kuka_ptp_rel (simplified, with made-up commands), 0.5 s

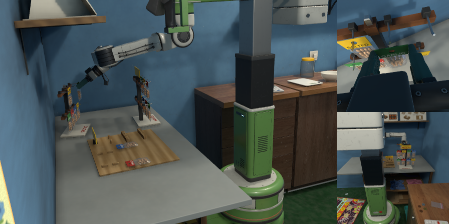R joints 3 79 93 96 -23 -84 -87, 816 -428 1076, 79 -21 -57, -26 -96 0, 51. Torso joints 548. Base. Camera 899 1550 1459, -29 -91 -29, -95 31 -6

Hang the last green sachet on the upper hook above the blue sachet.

PTP_REL {A1 0.22, A2 -0.89, A3 -0.98, A4 -5.25, A5 0.17, A6 4.48, A7 2.53}
GRIP(49.8)
